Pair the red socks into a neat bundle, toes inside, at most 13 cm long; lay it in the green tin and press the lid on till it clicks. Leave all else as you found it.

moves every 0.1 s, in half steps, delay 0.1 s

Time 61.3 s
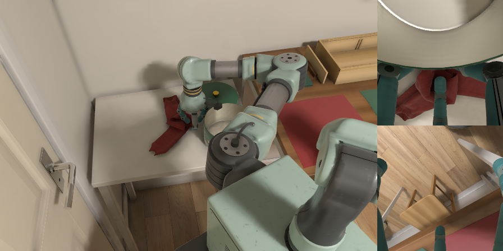C549 R608685354500600500450500587142t500418647i571541647m429541647e649639298 L495717442500600500510500400031t500523646i520488647m479488646e562648424

L498520497
hold
hold
Lm500500501
Lt500497500i496502500m502501501
Lt500496500
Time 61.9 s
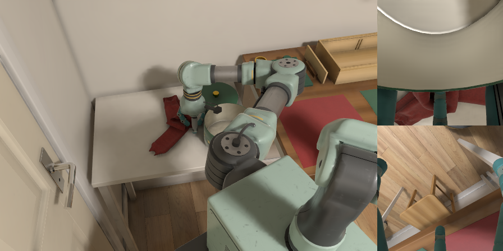C549 R608685354500600500450500587142t500418647i571541647m429541647e649639298 L495719442499600500510500400031t500524646i520488647m480488646e561650424

Lt500496500i495503500m503502501
Lt500496501i495503500m503502501
Lt500496501i495503500m503502501
Lt500495500i495503500m503502500
Lt500494500i495503500m504502501
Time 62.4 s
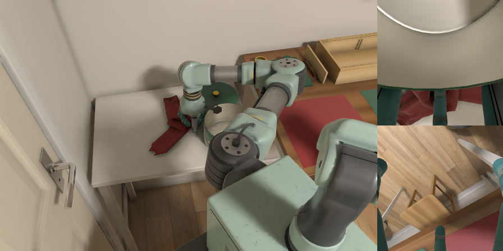C549 R608685354500600500450500587142t500418647i571541647m429541647e649639298 L495719442499600500510500400018t500517647i513492647m484491646e561650424

Lt500494500i495503500
Lt500495500i495503500m503502501
Lt500494499i495503499m504502500
Lt500494499i495503499m504502500
Li495503499m504502500
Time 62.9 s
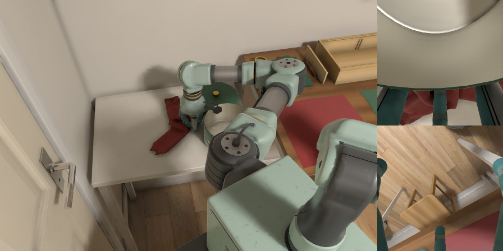C549 R608685354500600500450500587142t500418647i571541647m429541647e649639298 L495719442499600500510500400004t500509647i507495647m489494646e561650424

Lt500494499i494504499m499500500
Lt500494499i497502499
Lt500496498i494504496m504502498
Lt500490494i486509491m512507494
Lt500485491i480513486m519511490
Lt500483490i478514484m520511488
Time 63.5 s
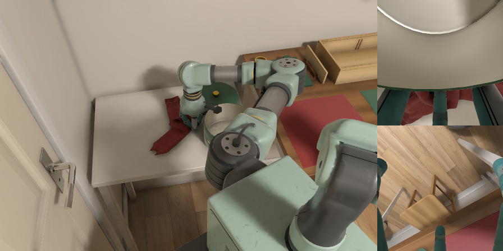C549 R608685354500600500450500587142t500418647i571541647m429541647e649639298 L495719442500600500510500400001t500507647i507495648m491495646e561650424

L499500498
hold
L496500498
L494500499
L493500501
L491500502
L491500502
L488500502
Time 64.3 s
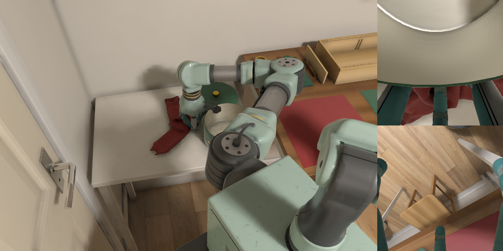C549 R608685354500600500450500587142t500418647i571541647m429541647e649639298 L494719443500600500510500401000t500507647i507496648m492496646e560650425

L490498500
L490498500
L491498502
L491498502
L491498502
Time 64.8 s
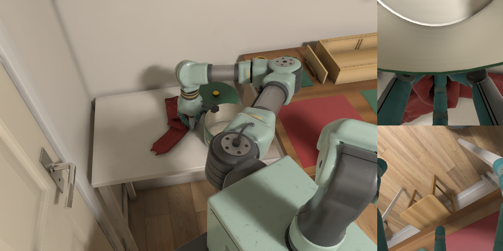C549 R608685354500600500450500587142t500418647i571541647m429541647e649639298 L493719443500600500510500400000t500507647i507496648m492496646e559650425

hold
L494498499
hold
hold
hold
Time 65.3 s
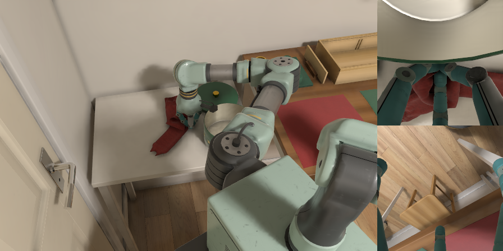C549 R608685354500600500450500587142t500418647i571541647m429541647e649639298 L492719444500600500510500401000t500507647i507496648m492496646e558650426

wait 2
L498494497
L498488497
L496478495e500478503
L495466497
L493454495500502500500
L489446493500506500500
L483442491500512500500
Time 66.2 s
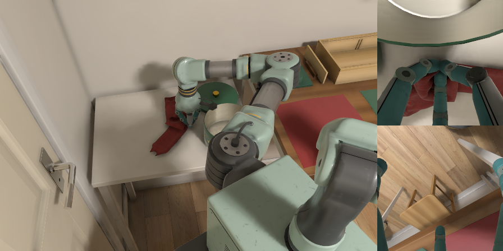C549 R608685354500600500450500587142t500418647i571541647m429541647e649639298 L491716444500600500510500400000t500507647i507496648m492496646e558646426

L478440489500516500500
L473442488500518500500
L474446487500520500500
L478456489500516500500
L484466490500512500500
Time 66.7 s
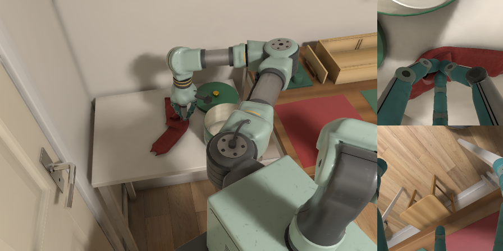C549 R608685354500600500450500587142t500418647i571541647m429541647e649639298 L487704442500600500499500400000t500507647i507496648m492496646e554635429

hold
L495488497500504500500
hold
L499496498
hold
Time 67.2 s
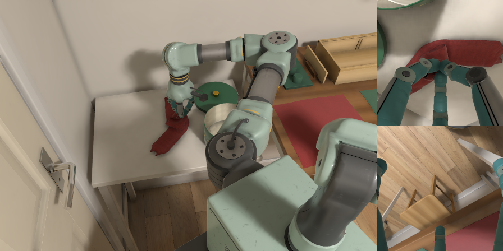C549 R608685354500600500450500587142t500418647i571541647m429541647e649639298 L485701441500600500495500400000t500507647i507496648m492496646e553632429

hold
L496492495502504499500
L494486492502510499500
L484474487500520500500
L478462482500530500500
L470454475500538500500
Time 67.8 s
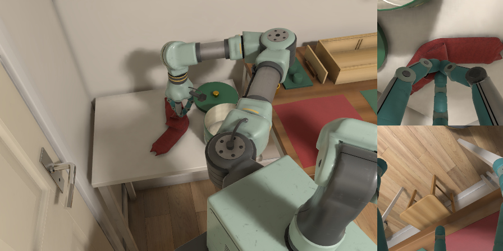C549 R608685354500600500450500587142t500418647i571541647m429541647e649639298 L484699440500600500487500401000t500506647i507497648m492496646e551629429

L466454471500544500500
L463460463500546500500
L461470457500546500500
L459484451500544500500
L458496447500540500500
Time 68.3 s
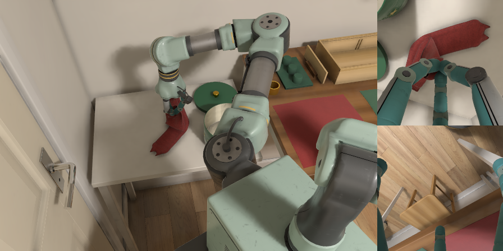C549 R608685354500600500450500587142t500418647i571541647m429541647e649639298 L477692434500600500459500409000t500506647i507497648m492496646e545618430

L460506447500536500500
L463516447500530500500
L466524451500526500500e458496511
L468532454500520500500e458502511
L471538457500518500500
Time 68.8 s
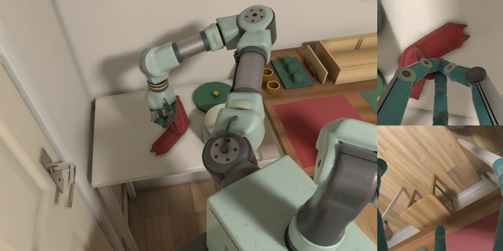C549 R608685354500600500450500587142t500418647i571541647m429541647e649639298 L470695425500600500442500419000t500506647i507497648m492497646e537616432

L472540458500514500500
L473540460500514500500
L476538463500512500500
L481530469500510500500
L487520477
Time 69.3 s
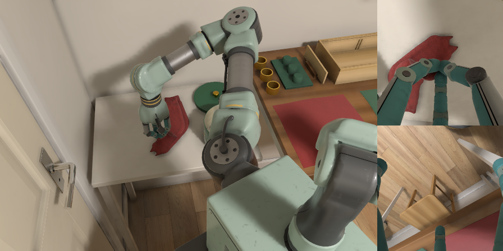C549 R608685354500600500450500587142t500418647i571541647m429541647e649639298 L465703418501600500434500425000t500506647i507497648m492497646e527618434

L492510486501504502500
hold
hold
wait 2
L503494500
L505490506
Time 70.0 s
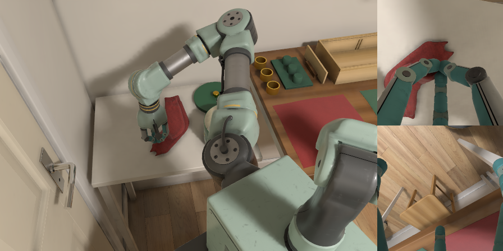C549 R608685354500600500450500587142t500418647i571541647m429541647e649639298 L464705416500600500433500426000t500506647i507497648m492497646e525619435

L511482514
L516474523
L522466531
L527462537
L531462542
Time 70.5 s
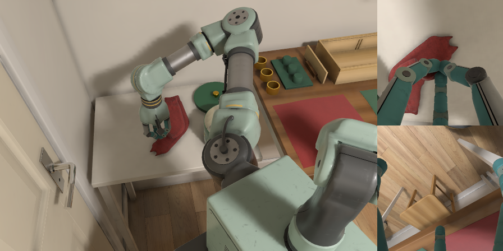C549 R608685354500600500450500587142t500418647i571541647m429541647e649639298 L466702419500600500432500426000t500506647i507497648m492497646e529618434

L533466545
L533470548
L533474548
L530478548
L529482543
